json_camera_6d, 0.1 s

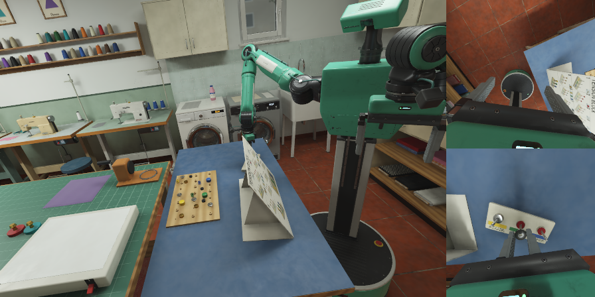R 159 14 1293, 12 89 44, -17 -42 89, 25. L 369 8 469, 13 89 44, -86 -12 50, 110. Base. Camera 1511, -12 -89 -44
{"right": {"position": [0.159, 0.014, 1.293], "rotation": [-0.979, 0.180, -0.098, -0.166, -0.419, 0.893], "gripper": 0.025}, "left": {"position": [0.369, 0.008, 0.469], "rotation": [-0.499, 0.438, -0.747, -0.857, -0.123, 0.500], "gripper": 0.110}, "base": [0.000, 0.000, 0.000]}

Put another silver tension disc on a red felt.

{"right": {"position": [0.159, 0.016, 1.294], "rotation": [-0.979, 0.178, -0.096, -0.164, -0.420, 0.893], "gripper": 0.000}, "left": {"position": [0.370, 0.008, 0.468], "rotation": [-0.499, 0.437, -0.748, -0.857, -0.123, 0.500], "gripper": 0.110}, "base": [0.000, 0.000, 0.000]}
